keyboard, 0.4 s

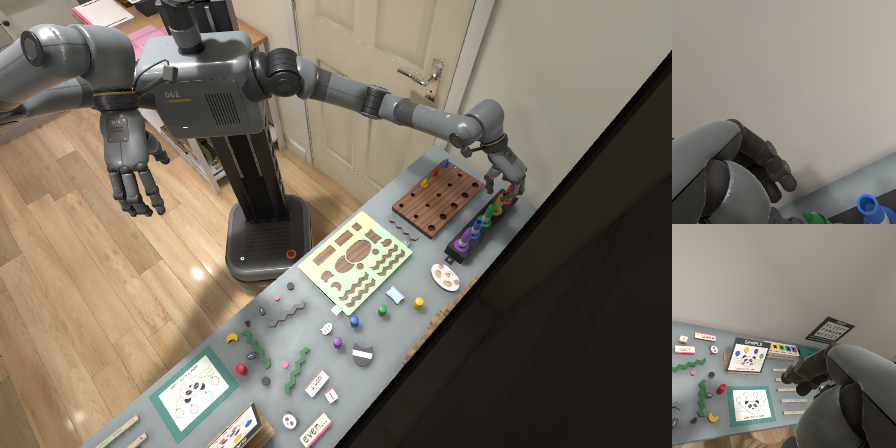R -344 506 409, 0 100 0, 8 0 -100, 96, tips 17 -13 122, 29 106 123, 6 107 125, -18 107 121. L 424 786 580, 2 100 -8, -80 7 59, 23, tips 17 -27 124, 25 -67 124, 6 -67 124, -13 -40 66. Base. Camera 967, -2 85 53, 100 3 0

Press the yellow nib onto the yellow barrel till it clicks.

L> a54 f11 w55 i2 e2
